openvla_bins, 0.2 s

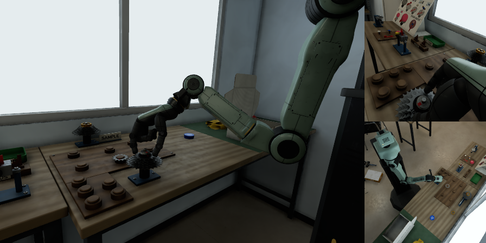R -117 91 642, -14 97 -19, -97 -10 21, 29, tips 19 24 148, 19 91 149, 8 52 82, -13 50 73. Base. Camera 331, 6 -97 -23

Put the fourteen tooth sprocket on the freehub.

129 116 125 128 128 128 85 128 121 128 128 134 128 128 128 131 128 127 131 128 128 128
